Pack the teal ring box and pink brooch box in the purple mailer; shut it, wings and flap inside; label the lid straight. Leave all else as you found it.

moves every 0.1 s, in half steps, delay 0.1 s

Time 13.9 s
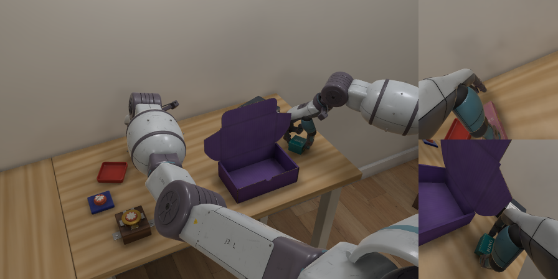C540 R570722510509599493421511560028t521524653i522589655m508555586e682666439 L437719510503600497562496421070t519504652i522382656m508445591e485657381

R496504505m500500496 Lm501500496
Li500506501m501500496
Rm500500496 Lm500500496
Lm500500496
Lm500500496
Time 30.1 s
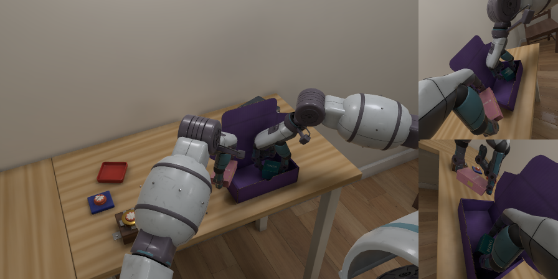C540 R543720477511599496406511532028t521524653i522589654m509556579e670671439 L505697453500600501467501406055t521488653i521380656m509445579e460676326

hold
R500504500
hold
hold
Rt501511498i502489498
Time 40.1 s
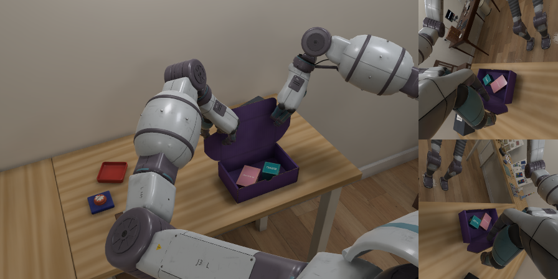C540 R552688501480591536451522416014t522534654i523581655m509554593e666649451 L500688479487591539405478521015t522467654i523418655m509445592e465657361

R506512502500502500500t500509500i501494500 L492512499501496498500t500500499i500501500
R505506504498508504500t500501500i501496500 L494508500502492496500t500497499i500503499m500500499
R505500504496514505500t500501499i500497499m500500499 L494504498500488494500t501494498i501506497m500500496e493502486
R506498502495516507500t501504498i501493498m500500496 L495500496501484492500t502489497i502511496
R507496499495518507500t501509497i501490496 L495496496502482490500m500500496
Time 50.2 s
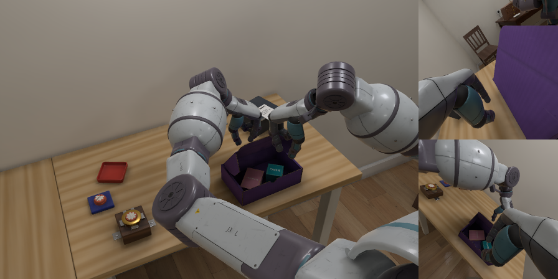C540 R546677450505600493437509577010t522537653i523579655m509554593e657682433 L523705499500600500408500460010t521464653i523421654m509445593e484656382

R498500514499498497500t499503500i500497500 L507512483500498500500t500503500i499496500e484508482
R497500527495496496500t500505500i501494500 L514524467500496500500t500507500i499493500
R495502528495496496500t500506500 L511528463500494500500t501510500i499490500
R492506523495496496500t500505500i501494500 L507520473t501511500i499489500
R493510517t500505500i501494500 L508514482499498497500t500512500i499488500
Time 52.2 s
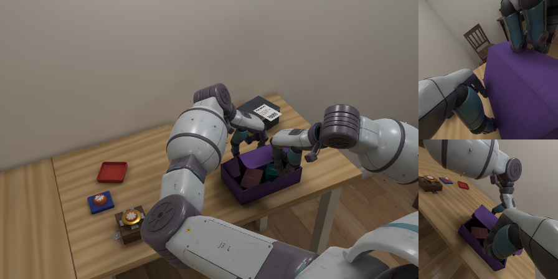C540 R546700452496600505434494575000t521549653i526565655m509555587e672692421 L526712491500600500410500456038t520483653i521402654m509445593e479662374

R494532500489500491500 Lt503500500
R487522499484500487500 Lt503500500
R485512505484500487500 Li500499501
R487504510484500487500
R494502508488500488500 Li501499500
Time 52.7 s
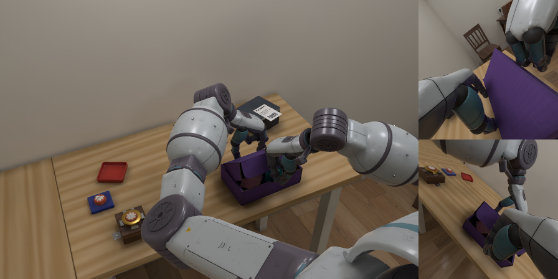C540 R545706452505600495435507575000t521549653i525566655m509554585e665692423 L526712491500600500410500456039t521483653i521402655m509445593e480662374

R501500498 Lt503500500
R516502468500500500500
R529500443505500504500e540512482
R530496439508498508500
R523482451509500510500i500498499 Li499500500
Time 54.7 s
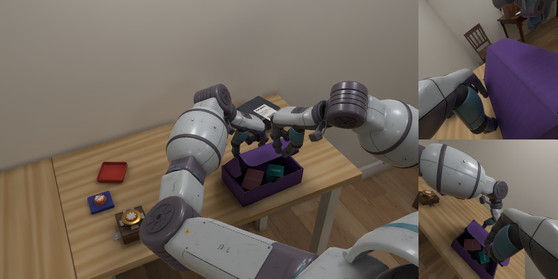C540 R543678456489599512435484574001t521543653i524574656m509554589e666686428 L526712490500600500410500456038t521482653i521402655m509445593e479662373

R482498542514500513500e514500497
R487516531509500508500t500497500i499503499e513504495
R490528524t501500501i499501500
R492536514 L500500500
R495536507
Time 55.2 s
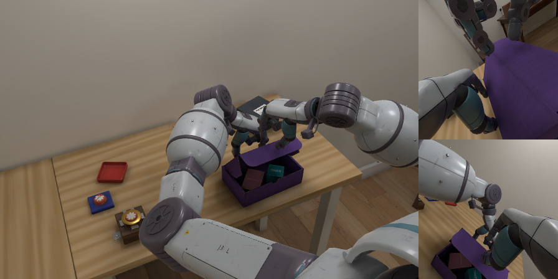C540 R539681466483597520436474572019t521531653i523585655m509555593e668687427 L527712489500600500410500456038t521482653i521402655m509445593e479662372

R498538504t500501500
R498538504
R498536506501500503500t500502500
R498536506505500504500
R503536497509500508500
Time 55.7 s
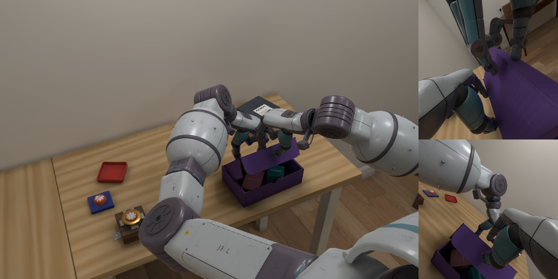C540 R538690467482596520436473572018t521531653i523585655m509555593e670691423 L527712489500600500410500456038t521482653i521402655m509445593e479662372

R507534488512500512500
R510534482514500513500t500503500 Lt501501500
R510532482512500512500
R510532487
R507530490502500501500t500502499i500499500e519506486 Li501499500
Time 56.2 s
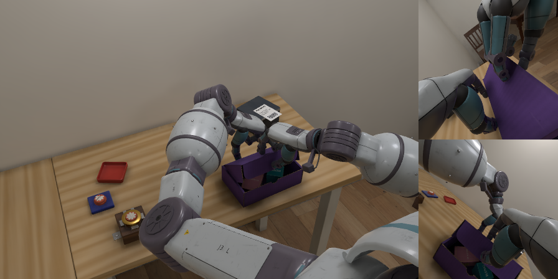C540 R540699464473592530439460569017t522532654i523586655m509555593e679698413 L527712489500600500410500456038t521482653i521402655m509445593e479662372

R503526493497500497500t499502499e508498497
R503524493492500492500i500498500e498498504
R502518494484500487500t499503499i500497499
R499512497476500479500
R498506499473500476500t499504499
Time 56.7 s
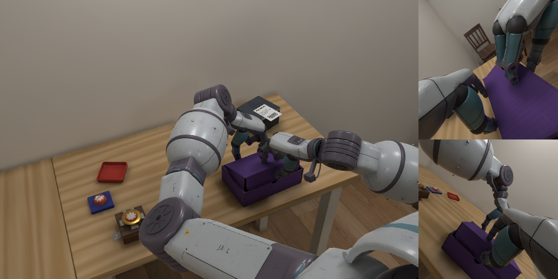C540 R541704461479595523437469572019t521531653i523585655m509555593e676696416 L527712489500600500410500455038t521482653i522402655m509445593e479662372

R499508497472498473500i500496499 Lt501500500
R498508499472498475500t500504499
R497506501474500478500t501507499i501493499m500500497
R497506501480500481500t501505499i501495499m500499496
R499506502485500485500t501504499i501496499
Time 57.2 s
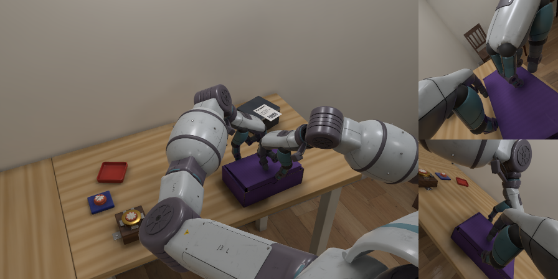C540 R541707460500600500434500575011t521537652i523581654m509555591e665691424 L527712489500600500410500456039t522483653i522401655m509445593e479662372

R497508503486500487500t500495501i500504501m500500502
R498508504488500488500i499505501
R497506503489500489500i498506502
R497506501492500492500i499504501m500500502 Li499501500
Ri499503501m500500501
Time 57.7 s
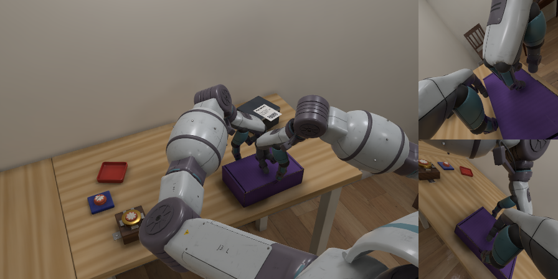C540 R541708460511599488434516574015t522533653i523584655m509554592e659689427 L527712489500600500410500456039t522483653i522401655m509445593e479662372

R500502500498500499500
hold
hold
R500506500 Lt499500500
R500508500
Ri500501500
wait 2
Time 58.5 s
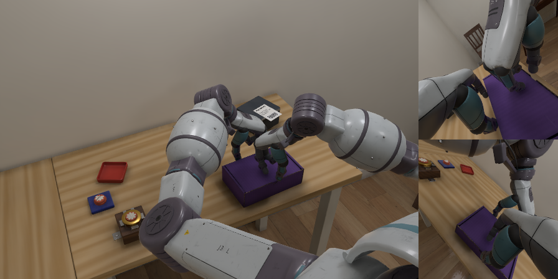C540 R541708461511599487435517574016t521533653i523584655m509554593e658689427 L527712489500600500410500456038t521482653i521402655m509445593e479662372

Re510484513
Re522462531
Re526448541
Re525442543
Re523440542
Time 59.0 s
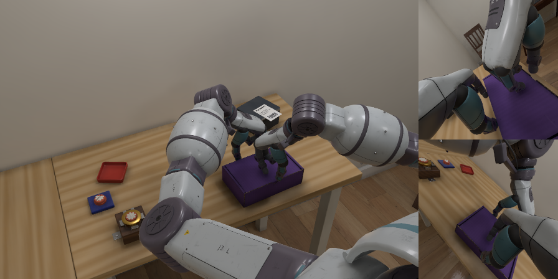C540 R541708461511599488435517574016t521533653i523584655m509554593e663679435 L527712489500600500410500456038t521482653i521402655m509445593e479662372

Re520438539
Re518438536
Re516438535
Re512436533
Re510436533
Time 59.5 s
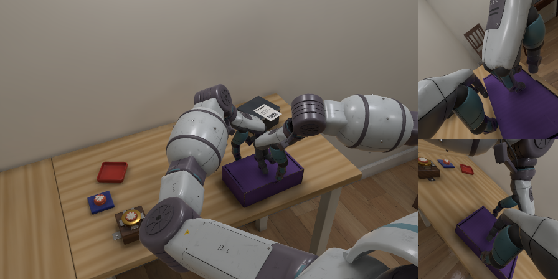C540 R541708461511599488435517574016t521533653i523584655m509554593e667662444 L527712489500600500410500456038t521482653i521402655m509445593e479662372

Re506434531
Ri500501500e504436528
Re501434524
Re499434523
R501506498e497434523
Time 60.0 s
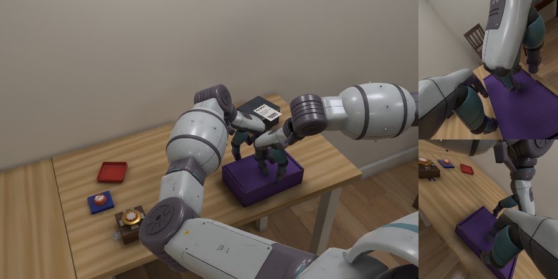C540 R541708461511599488435517574016t521533653i523583655m509554593e668645452 L527711489500600500410500456038t521482653i521402655m509445593e479662372

Re493434521
Re492436518
hold
hold
hold
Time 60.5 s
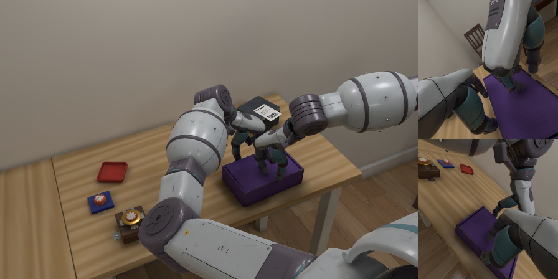C540 R541708461511599488435517574016t521533653i523584655m509554593e667633455 L527712489500600500410500456038t521482653i521402655m509445593e479663372

R503484503500500500500t500496500i499505500 L498480504t500497500i500503500
R508464512505500504500t500493500i499509500e519478501 L494460504498500499500t501494500i501506500
R520462545515500515500t500490500i499510500e550480495 L484444496491500496500t500491500i501509500
R535480576527500524500t500493500i499506500e579502483 L479446483481500494500t500489500i501511500
R545492593533500529500e593518474 L477456477477498492500t500490500i501512500
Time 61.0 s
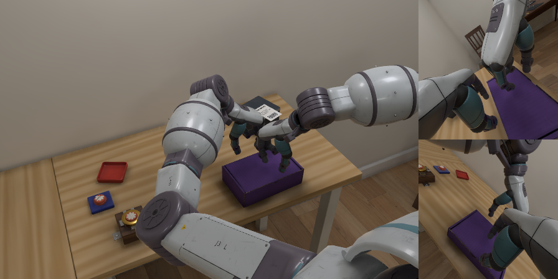C540 R544702470502600498434502575029t521524653i522593655m509554593e677631454 L524702488503600494410500456026t521474653i522411655m509445593e477657374

R546496597534500532500e591526469 L480468481479500493500t500490500i501512500
R543498599536500533500e586534465 L486484487487500495500t500490500i500505500
R541500598536502533500e577542461 Lt500495500i501505500
R541500598536502533500 Lt500497500
R544500597536500533500 Lt500500499i500501500
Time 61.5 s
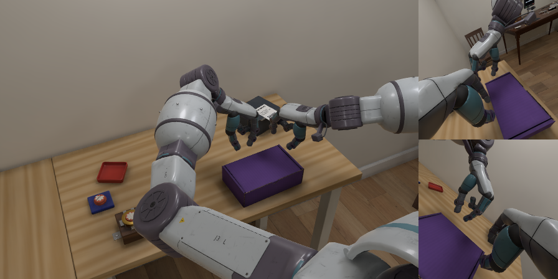C540 R554700497475592529439461570031t521523653i521594655m509554593e697639445 L521697485507599484411499455009t521463653i524422655m509445593e477655375

R546502597536500533500 Lt500495499i500504499m500500499
R541502593534500532500 Lt500499500i500501500m499500500
R535504578530500526500e521578455 Li500502500
R524506556523500518500 Lt501495499i501506499m500500498
R512502529512500512500 Lt500500501i500499500m501500500
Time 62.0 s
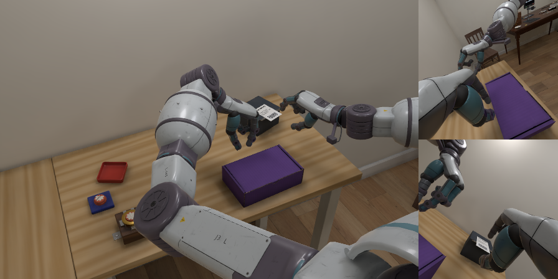C540 R563700519455574551451432555031t521523653i521594655m509554593e705656434 L521697485506599484411499455005t521461653i524426655m508445592e477655375

R505502509 Lm500500501
Lt499502501
hold
hold
hold
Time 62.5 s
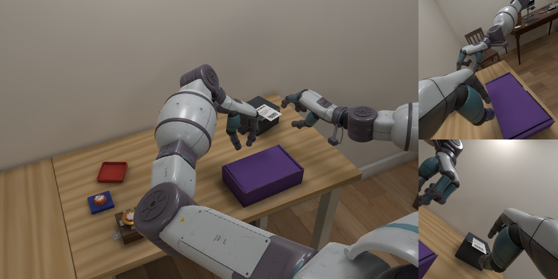C540 R564700520454571552453430554031t521523653i521594655m509554593e705659433 L521697484506599484411499455005t521460654i524423655m508445593e477655376

R488522512t500504500i500496500
R477542523t500506500i501495500
R471548527i501495500
R472536530t500504500i501495500
R474524530t500503500i500495500e459518509
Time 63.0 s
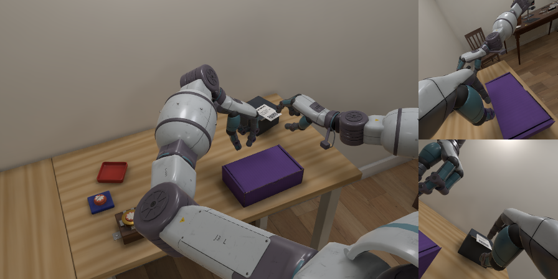C540 R559709526454572552453430554023t521529653i523588655m509554593e697666433 L521697485506598484411499455005t521460654i524423655m508445593e477655376

R475514528t500503500i500495500e460510511
R478510527t500504500i500495500e466508509
R479508524t500504500i501495500e470508509
R485504515t500504500i501495500e480504507
R492500509t500504500i501495500
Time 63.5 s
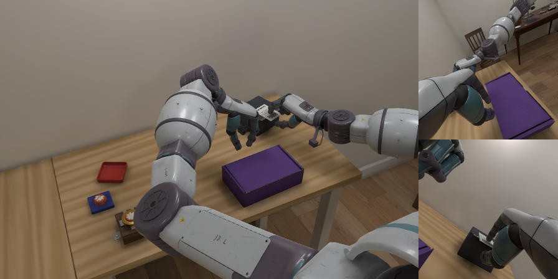C540 R553711533453571552453430554014t522534653i523581655m509554593e689668436 L521697484506598484411499455005t521460654i524423655m508445593e477655376

R496496505t500504500i500501500
Rt499504500i499502500
R499498502t499504500
R499494502t500504500
R500494500t500504500
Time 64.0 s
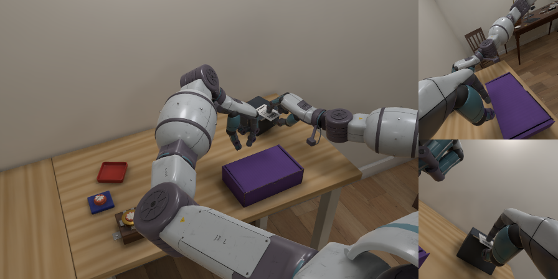C540 R552710533454571552453430554008t521539653i523581655m509554593e688667436 L521697485506598484411499455005t521460654i524423655m508445593e477655376

R500494500t500504500
Rt500504500
R500496500t500504500
Rt500504500
Rt500504500
